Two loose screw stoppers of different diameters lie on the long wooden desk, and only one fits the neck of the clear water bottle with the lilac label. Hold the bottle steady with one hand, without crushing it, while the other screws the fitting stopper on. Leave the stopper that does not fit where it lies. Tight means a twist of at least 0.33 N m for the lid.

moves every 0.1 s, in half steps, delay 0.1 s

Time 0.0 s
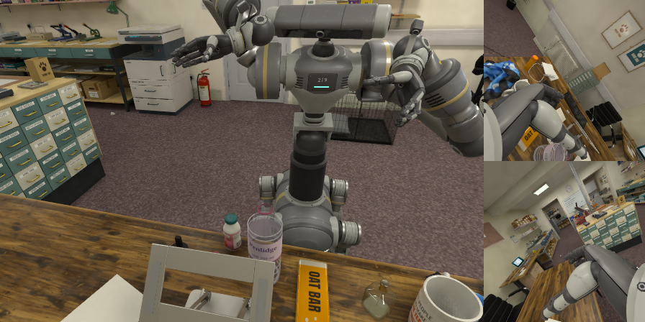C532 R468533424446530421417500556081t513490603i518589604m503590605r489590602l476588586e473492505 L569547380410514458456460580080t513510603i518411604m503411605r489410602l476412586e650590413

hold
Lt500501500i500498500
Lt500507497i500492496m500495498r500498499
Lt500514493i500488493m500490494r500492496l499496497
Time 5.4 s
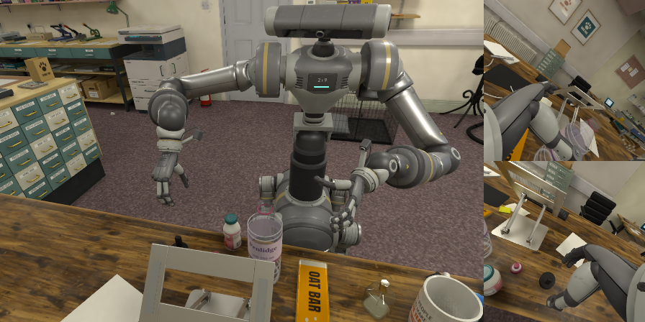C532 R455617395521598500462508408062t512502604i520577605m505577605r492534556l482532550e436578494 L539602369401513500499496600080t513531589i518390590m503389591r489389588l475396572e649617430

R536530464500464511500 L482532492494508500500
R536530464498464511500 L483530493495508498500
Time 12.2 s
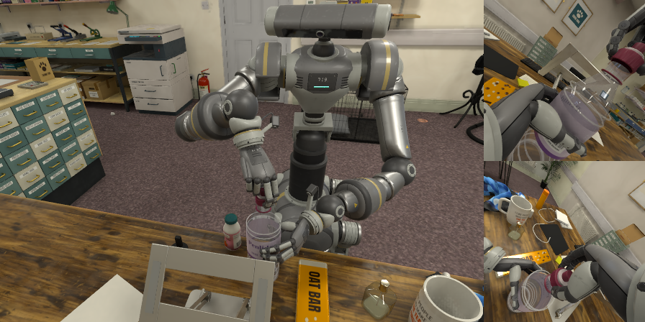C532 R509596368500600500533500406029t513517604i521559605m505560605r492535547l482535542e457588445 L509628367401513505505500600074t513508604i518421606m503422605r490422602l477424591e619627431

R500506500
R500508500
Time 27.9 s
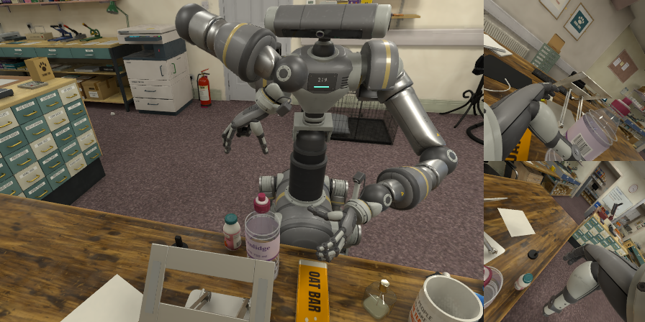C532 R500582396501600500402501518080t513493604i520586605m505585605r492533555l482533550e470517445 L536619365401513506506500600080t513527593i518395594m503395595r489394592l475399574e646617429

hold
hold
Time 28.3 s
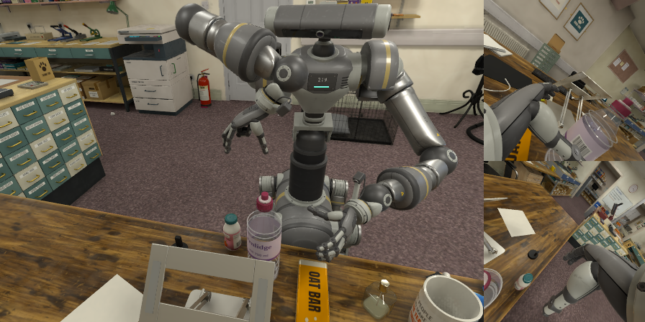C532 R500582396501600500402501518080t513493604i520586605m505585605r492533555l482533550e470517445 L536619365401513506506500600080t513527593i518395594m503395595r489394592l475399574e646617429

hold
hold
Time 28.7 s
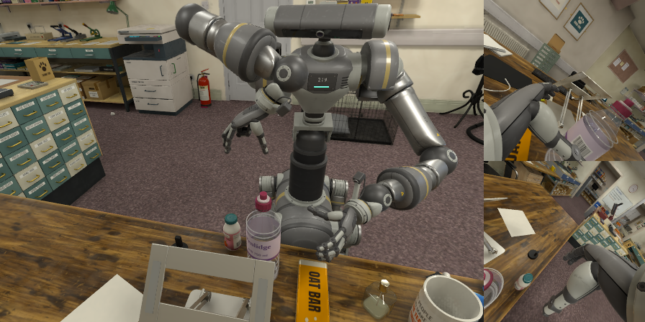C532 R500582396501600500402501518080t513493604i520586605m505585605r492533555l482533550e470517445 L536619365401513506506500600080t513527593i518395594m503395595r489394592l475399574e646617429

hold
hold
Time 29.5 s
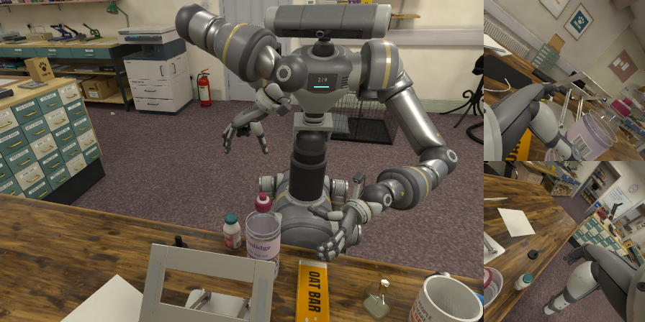C532 R500582396501600500402501518080t513493604i520586605m505585605r492533555l482533550e470517445 L536619365401513506506500600080t513527593i518395594m503395595r489394592l475399574e646617429

hold
hold
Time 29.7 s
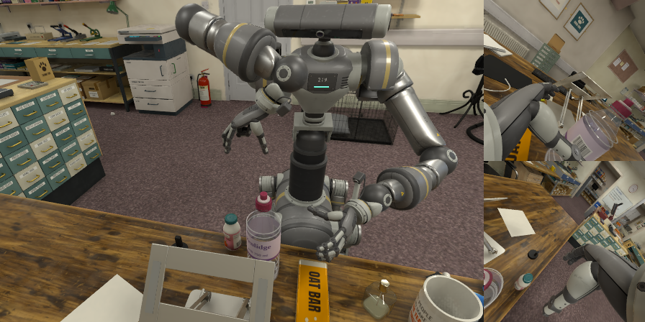C532 R500582396501600500402501518080t513493604i520586605m505585605r492533555l482533550e470517445 L536619365401513506506500600080t513527593i518395594m503395595r489394592l475399574e646617429

hold
hold
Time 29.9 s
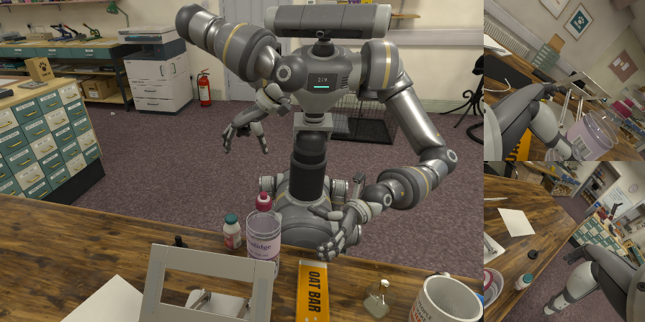C532 R500582396501600500402501518080t513493604i520586605m505585605r492533555l482533550e470517445 L536619365401513506506500600080t513527593i518395594m503395595r489394592l475399574e646617429

hold
hold
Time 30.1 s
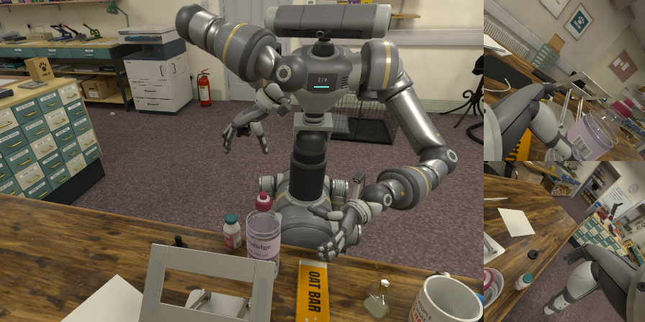C532 R500582396501600500402501518080t513493604i520586605m505585605r492533555l482533550e470517445 L536619365401513506506500600080t513527593i518395594m503395595r489394592l475399574e646617429

hold
hold
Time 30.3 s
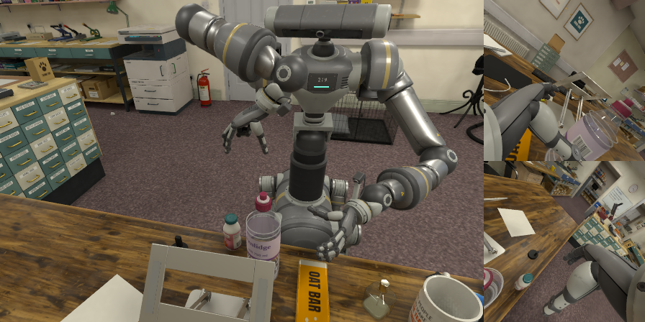C532 R500582396501600500402501518080t513493604i520586605m505585605r492533555l482533550e470517445 L536619365401513506506500600080t513527593i518395594m503395595r489394592l475399574e646617429

hold
hold
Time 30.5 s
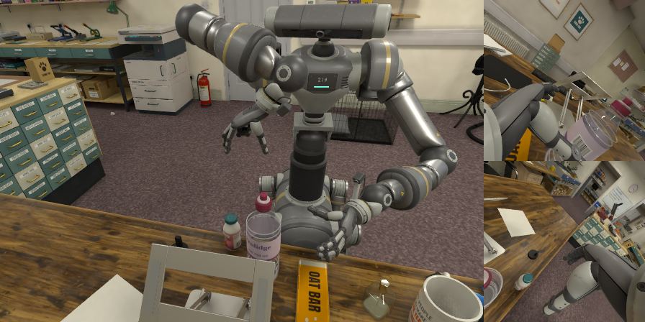C532 R500582396501600500402501518080t513493604i520586605m505585605r492533555l482533550e470517445 L536619365401513506506500600080t513527593i518395594m503395595r489394592l475399574e646617429

hold
hold
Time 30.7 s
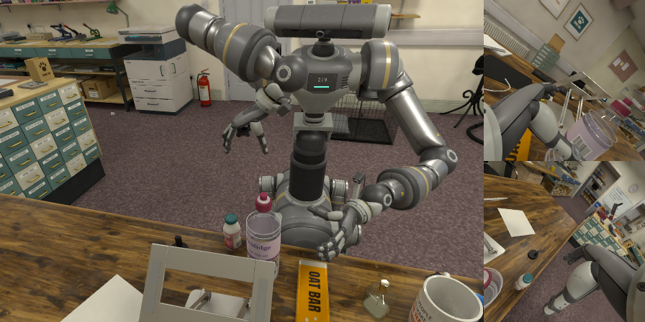C532 R500582396501600500402501518080t513493604i520586605m505585605r492533555l482533550e470517445 L536619365401513506506500600080t513527593i518395594m503395595r489394592l475399574e646617429

done
